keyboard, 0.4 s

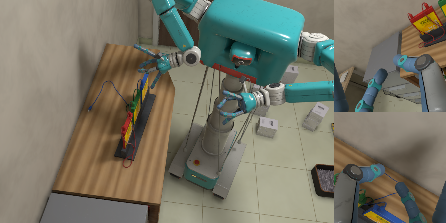R -52 871 926, -92 38 3, 13 24 96, 24, tips 0 -19 123, 96 0 108, 0 19 123, -97 0 108. L 255 870 720, -95 21 -23, -24 0 97, 16, tips 0 15 123, 96 0 108, 0 -15 123, -96 0 108. Base. Camera 1196, 5 78 63, 100 -6 0

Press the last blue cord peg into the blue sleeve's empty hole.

R> a29 f2 w10 k13 e9 l6 x1
